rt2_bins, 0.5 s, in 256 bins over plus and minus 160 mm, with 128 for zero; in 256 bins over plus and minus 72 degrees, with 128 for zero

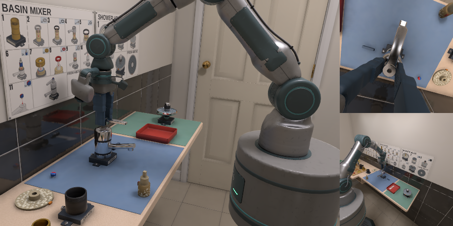R 634 -34 151, 1 0 -100, 25 97 1, 29. Base. Camera 396 845 472, 1 -95 -30, -100 -3 7

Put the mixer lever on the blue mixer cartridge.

0 128 129 119 128 128 128 203 128 128 128
